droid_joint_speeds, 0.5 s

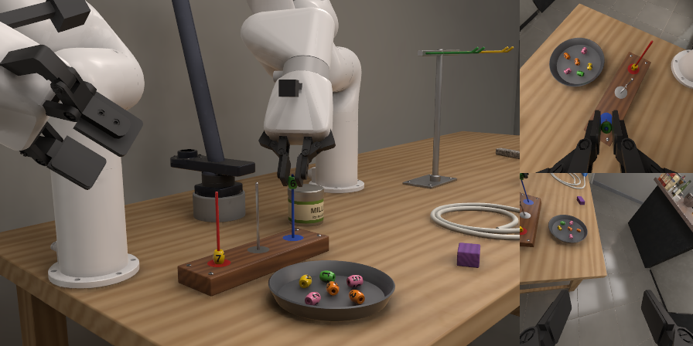R joints 23 -40 -75 138 16 64 -137, 365 -525 229, 49 64 -59, 87 -29 41, 89. L joints -12 -24 88 146 97 15 -76, 243 -95 134, 23 -54 -81, -92 -39 0, 15. Camera 749 -803 301, -62 76 -20, 78 62 -2

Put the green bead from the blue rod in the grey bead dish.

[0.00, 0.00, 0.00, 0.00, 0.00, 0.00, 0.00, 0.00, -0.23, 0.04, 0.05, -0.21, -0.59, 0.06, 0.49, 0.90]
